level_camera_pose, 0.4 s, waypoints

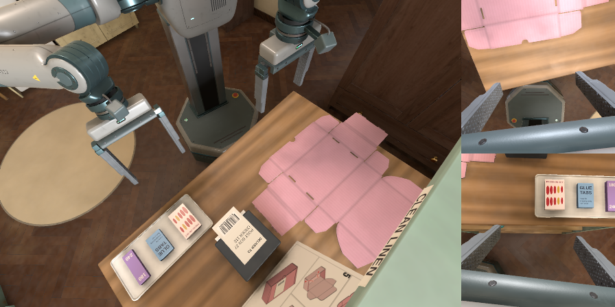R -218 491 223, 24 92 -30, -80 1 -60, 128. L 103 445 396, 0 100 -2, -78 -1 -63, 128. Base. Camera 633, -5 89 44, 100 6 0
R446623306524592470420501440128 L526611349500600498422499437128 B500500500

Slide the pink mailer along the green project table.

L552625336505599488476489403128
